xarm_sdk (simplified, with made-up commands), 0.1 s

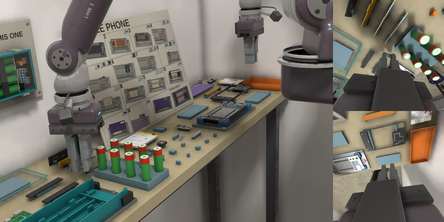R 371 -255 127, -1 0 -100, 0 -100 0, 12. L 456 418 42, 1 1 -100, -90 -44 -1, 13. Base. Camera -137 954 394, 54 -78 -31, -83 -55 -7
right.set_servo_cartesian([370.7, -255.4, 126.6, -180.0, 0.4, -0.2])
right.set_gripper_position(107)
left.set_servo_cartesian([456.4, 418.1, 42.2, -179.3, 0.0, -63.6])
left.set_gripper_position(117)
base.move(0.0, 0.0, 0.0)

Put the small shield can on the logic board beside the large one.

right.set_servo_cartesian([370.4, -255.6, 126.7, -179.9, 0.3, -0.2])
left.set_servo_cartesian([455.9, 417.0, 80.3, -179.6, 0.0, -63.6])
left.set_gripper_position(73)
base.move(0.1, 0.2, 0.0)
